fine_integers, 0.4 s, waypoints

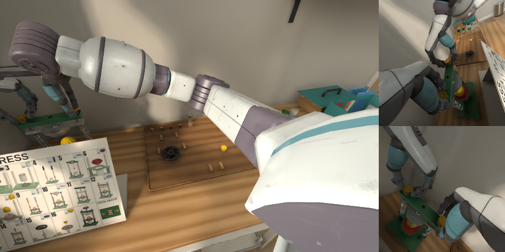R 799 -193 293, 0 1 -100, 93 -37 0, 36, tips 21 30 153, 34 86 155, 9 86 154. L 885 -75 297, 0 1 -100, 11 99 1, 24, tips 23 -32 154, 33 -77 154, 8 -76 154. Base. Head -52 42. Camera 182 -69 638, 46 -59 -66, -79 -62 0
79939,-19314,29345,-25962,-17504,-106,3567,2059,3012,15264,3351,8616,15463,899,8621,15448,88497,-7546,29688,-1701,-31365,-171,2404,2270,-3229,15350,3309,-7721,15432,835,-7626,15365,0,0,0,-9074,7257

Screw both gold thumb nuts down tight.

79886,-19125,29431,-25968,-17515,-108,3552,2039,2969,15276,3372,8652,15453,852,8681,15456,88515,-7387,29716,7102,-30655,-171,2413,2080,-3389,15337,3328,-7572,15462,929,-7894,15439,-12,-11,-4,-9069,7256
